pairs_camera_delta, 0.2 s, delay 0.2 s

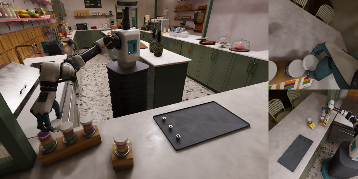R -338 143 567, 2 88 48, -6 48 -87, 50, tips 15 13 124, 24 77 125, 6 78 125, -10 42 56, -22 41 52. Base. Camera 580, -2 -88 -48

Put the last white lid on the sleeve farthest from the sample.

position x=-48 y=+15 z=-8 rotation rx=-0.1 ry=+3.0 rz=+1.8 grip=-15 thumb thumb_x=+1 thumb_y=+23 thumb_z=-4 index index_x=-1 index_y=-12 index_z=-2 middle middle_x=+0 middle_y=-11 middle_z=-3 ring ring_x=+0 ring_y=+0 ring_z=+0 little little_x=+1 little_y=+0 little_z=+0
